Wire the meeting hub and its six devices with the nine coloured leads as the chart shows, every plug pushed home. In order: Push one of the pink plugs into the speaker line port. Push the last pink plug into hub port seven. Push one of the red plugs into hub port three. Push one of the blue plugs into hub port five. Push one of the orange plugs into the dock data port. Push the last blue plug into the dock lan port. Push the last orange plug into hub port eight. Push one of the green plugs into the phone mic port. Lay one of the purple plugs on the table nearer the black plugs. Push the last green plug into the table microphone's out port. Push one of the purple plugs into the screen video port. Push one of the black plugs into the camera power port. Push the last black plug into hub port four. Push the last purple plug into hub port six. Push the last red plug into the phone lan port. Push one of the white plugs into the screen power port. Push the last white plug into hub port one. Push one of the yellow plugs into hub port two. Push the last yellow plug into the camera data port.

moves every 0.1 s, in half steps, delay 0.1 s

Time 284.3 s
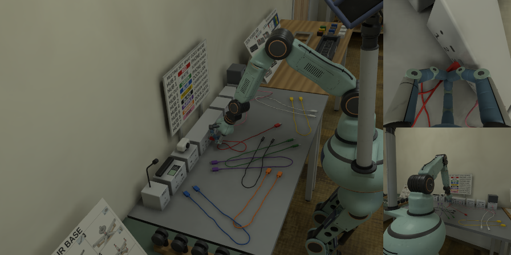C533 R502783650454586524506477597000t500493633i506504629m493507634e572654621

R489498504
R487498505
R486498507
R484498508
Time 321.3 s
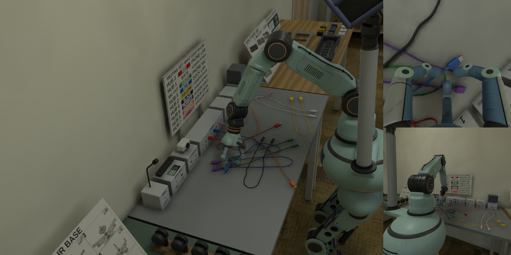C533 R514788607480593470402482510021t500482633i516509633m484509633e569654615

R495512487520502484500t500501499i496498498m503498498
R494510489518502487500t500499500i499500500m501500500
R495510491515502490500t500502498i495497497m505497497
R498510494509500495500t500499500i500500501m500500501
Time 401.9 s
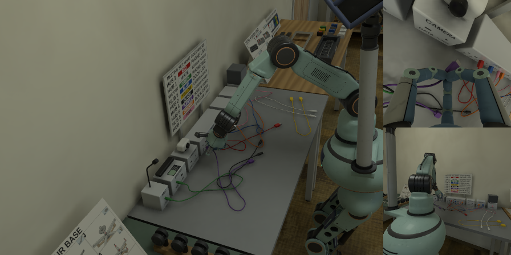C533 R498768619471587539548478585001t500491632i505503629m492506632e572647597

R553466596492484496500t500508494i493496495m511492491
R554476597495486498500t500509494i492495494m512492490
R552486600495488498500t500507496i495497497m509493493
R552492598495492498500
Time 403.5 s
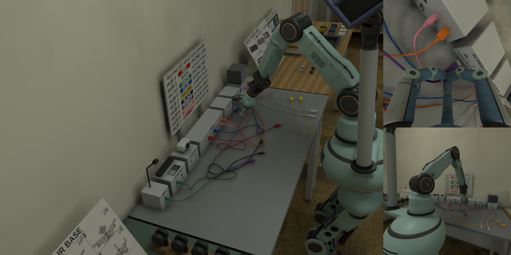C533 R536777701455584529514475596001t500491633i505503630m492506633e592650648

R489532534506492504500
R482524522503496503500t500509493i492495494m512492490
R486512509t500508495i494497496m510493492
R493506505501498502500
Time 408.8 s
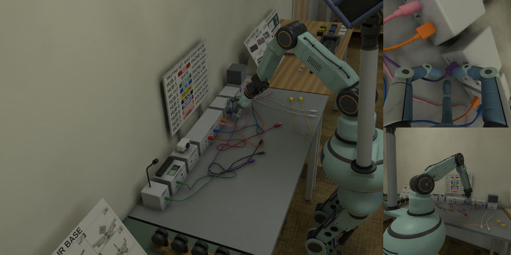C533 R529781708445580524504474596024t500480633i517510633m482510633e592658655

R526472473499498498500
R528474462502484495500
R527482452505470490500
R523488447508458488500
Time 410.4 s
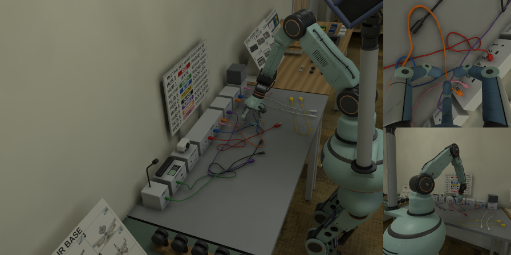C533 R543774665462590480407463509025t500480633i518510633m482510633e595644643

R503504456509442495500
R503504456507442495500
R504504458507442497500
R504504458507440497500
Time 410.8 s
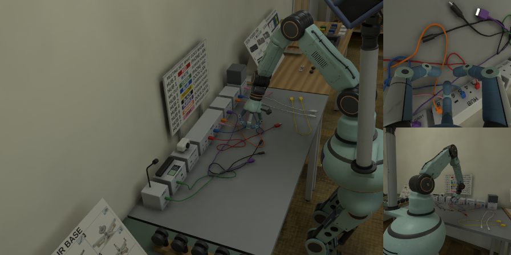C533 R544775656475593472412467467025t500480633i518510633m482510633e592644640

R502504459507440495500
R502504461507442495500
R501504463507442495500
R501506463507442495500
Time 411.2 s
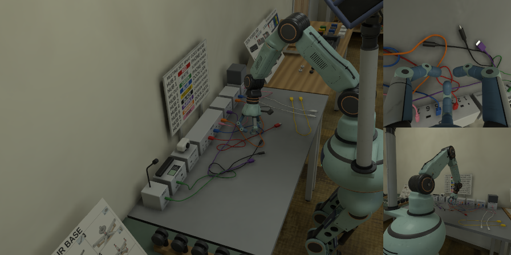C533 R545776647491595470434472430025t500480633i518510633m482510633e587644636

R501506463506442493500
R502506465506442493500
R502506465504442494500
R501508468504440492500
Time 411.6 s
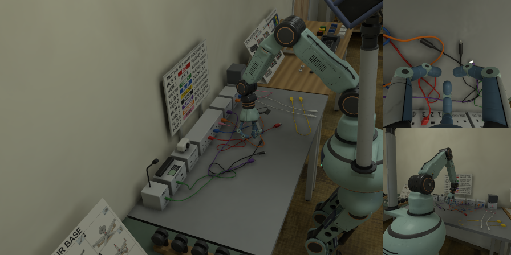C533 R545778640508596475470478407025t500480633i518510633m482510633e582646630

R501508468505440492500
R501508470505442492500
R501508470504442492500
R502510471503442490500
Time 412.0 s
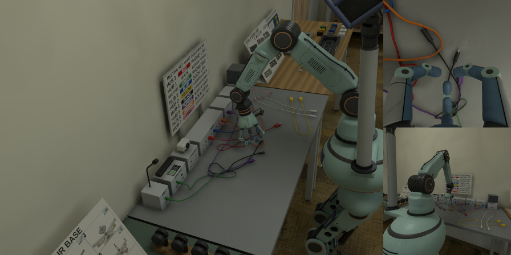C533 R546780633523596485512482402025t500480633i518510633m482510633e577648623

R503512473505444490500
R502514478505448490500
R502512482505454490500
R503512484503460490500
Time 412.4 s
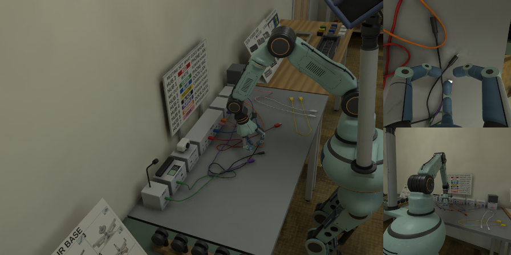C533 R547782629534594500548483414025t500480633i518510633m482510633e572651616

R504514488503466490500
R506516493501476491500
R505516496500484494500
R504514499500492496500
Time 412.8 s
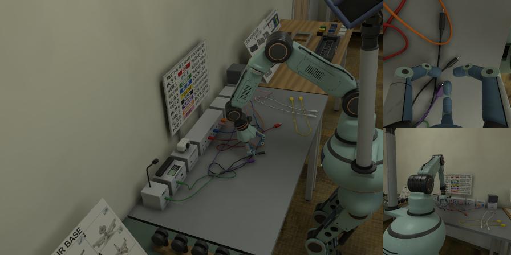C533 R548785627539592508562480424025t500480633i518510633m482510633e569654613

R502508499
R502502499
R502500499500500500500
hold
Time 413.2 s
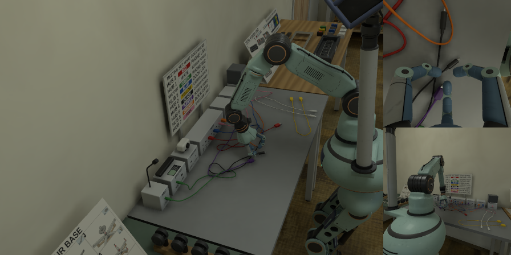C533 R549786627540591509563480425025t500480633i518510633m482510633e568655613

hold
R504506500
R510510503
R514516503
R517520504500498500500
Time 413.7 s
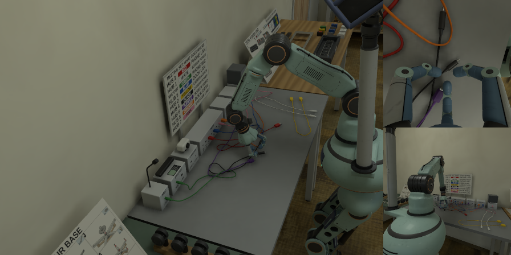C533 R550788627540591509563480425025t500480633i518510633m482510633e568656613

R516520503
R511518502
R507516502
R503514501t500506500i495497500m505497500
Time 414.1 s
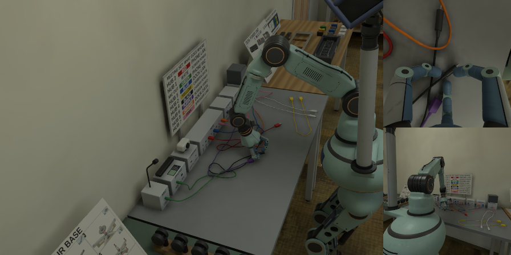C533 R553792628540591509564480426025t500480633i518510633m482510633e566658614

R500510500
R502510499
Rt500504500i495497500m505497500
hold
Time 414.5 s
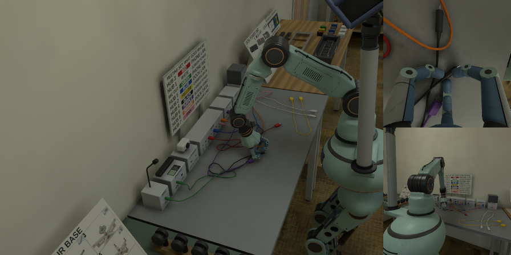C533 R553793628540591509564480426015t500486633i516509632m488507633e566658614

R500512500t500504500m505497500
Rt500504500i500500501m500500499
Rt500499500i500500501m502499499
R500512500t500503497i495497498m507496495
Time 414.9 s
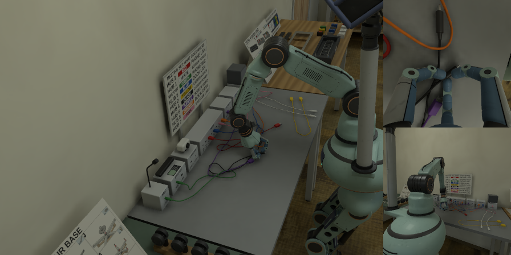C533 R553793628540591509564480426012t500489632i515509631m489507633e566659614

Rt500502498m506495496
R500506500t500503498m506495496
R500500500i494497499m507495496
R500494500t500504498i495497499m507495495
R500486500t500505497i495497499m508494494
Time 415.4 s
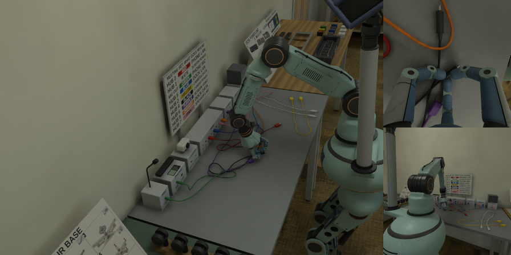C533 R553793628540591509564480426007t500489632i511507629m492506632e566658614

R500480500t500505497m507495494
R500478500t500506497i496498499m508494494
R500478500i496498498m509493493
R500480500t500507496i496498498
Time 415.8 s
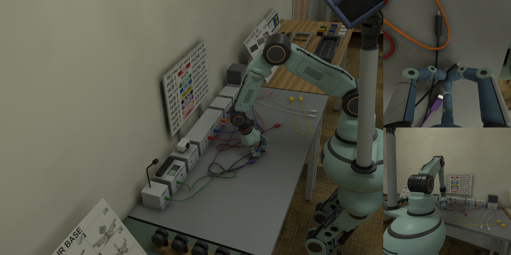C533 R553789628540591509564480426004t500490632i508505628m492506632e569655614

R500484500
R500490500
Rt500506497i498499500m508493494
R500498500t500507496i497498499m510492493
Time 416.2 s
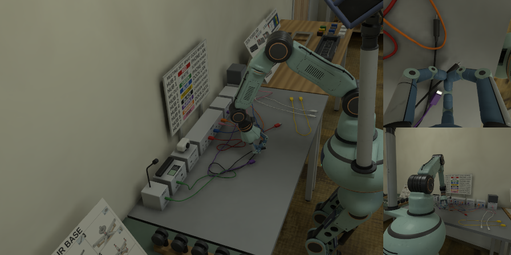C533 R553786628540591509564480426002t500491632i507504628m493507633e570653613

hold
Rt500507495i496498498m510492492
Rt500508495
R499500498
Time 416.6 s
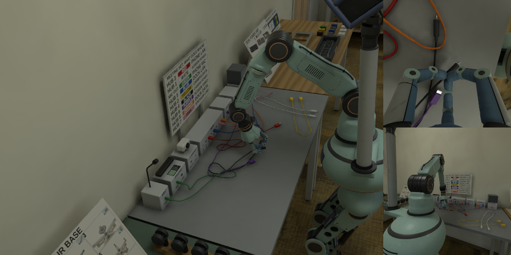C533 R553786628540591509564480426002t500491632i507504629m493507633e570653613

R500496489500498500500
R500490477m511491491
R498488456499496503500
R498488437497498503500
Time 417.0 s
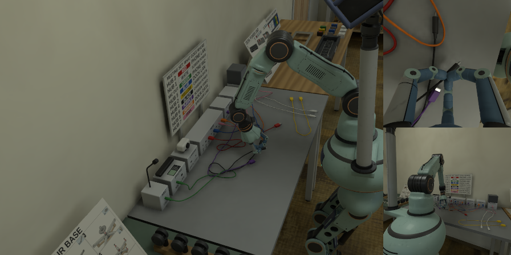C533 R553784624539591509565480426001t500491633i507504629m493507634e570651610

R496488416496502506500
R494488398495504508500
R491488384495508510500t500508494i495497497
R489490378493514511500t500509494i494496496m513490489
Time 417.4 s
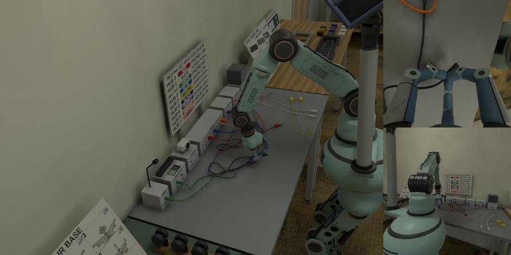C533 R551782604535594507565481426001t500491633i507504629m493507634e572647599

R487490379492518512500t500510493i493496495m514489488
R487492379492522512500t500511492i492496494m515489487
R483492380490528512500i492496494
R480492379488534513500t500511492
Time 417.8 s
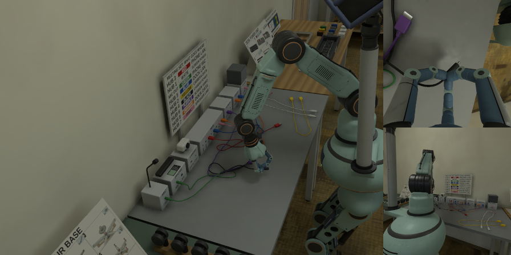C533 R548780578527596498555483418001t500492633i507503629m494507634e574644587

R477492382488538513500
R477494387487542511500
R474496390486548509500
R472496397486552507500
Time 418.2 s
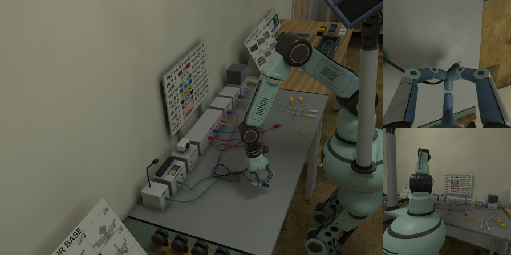C533 R543778552515598484531480407001t500492633i507503629m494507634e576644578

R469496407485554506500
R470496419486556503500
R470498430485558501500
R468498437485558499500
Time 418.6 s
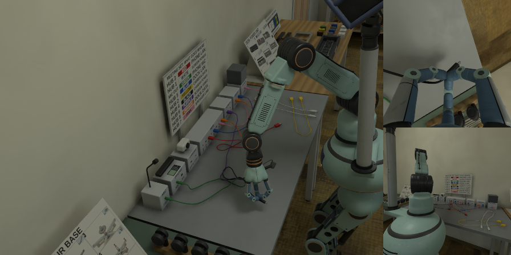C533 R537777533503596471493472404001t500492633i507503629m494507634e577645572

R470498447487558499500
R469498458488558496500
R470500466488558496500
R471500473490556495500
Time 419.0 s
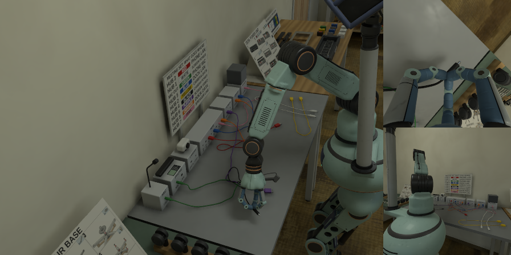C533 R530777522491593464453464419001t500492633i507503629m494507634e577647569

R471500481489558493500
R472500487489558493500
R469500497490556495500
R467500504492556495500
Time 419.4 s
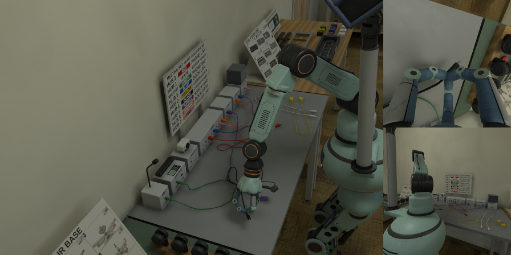C533 R523777518479591463423462450001t500492633i507503629m494507634e576648567

R463500516494556496500
R460502530497556499500
R456504548498556501500t500510493i493497495m513489488
R456504564499556503500t500509494i495497497m511490490
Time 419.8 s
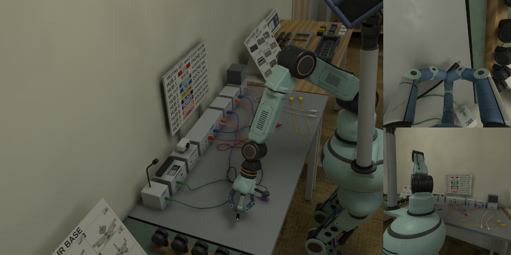C533 R515778523468590470408463487000t500492633i507503629m494507634e575649567

R459504577501556502500t500508494i495498497
R462504587499556503500t500509494i494497496m512489489
R467504587499556503500t500510493i492496495m513488488
R471504588496556501500t500509494i494497496m512489489
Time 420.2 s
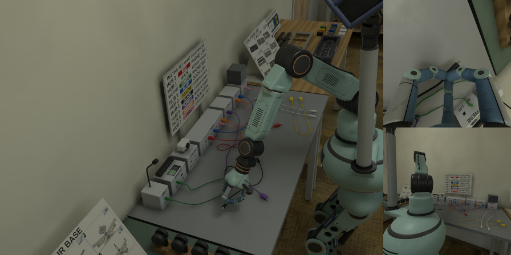C533 R506779541457589485411462527001t500492633i507503629m494507634e573649572

R475504586494556500500t500510492i492496494m513488487
R477504586494556500500t500510493i493497495m512489488
R480506589494556500500i492496494m514488487
R479506593493556503500i493497495m512489488
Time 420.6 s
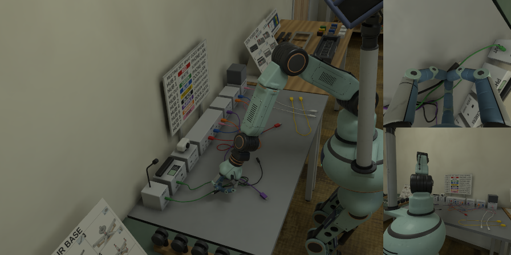C533 R500779560454589500430464562000t500492633i507503630m494507634e571650578

R480504595493556503500t500509494i494497496m512489489
R481504597494554502500t500510493i493496495m513489488
R478506602495554504500t500509494i494497496m512489489
R478506602496550506500t500510493i493496495m513489488
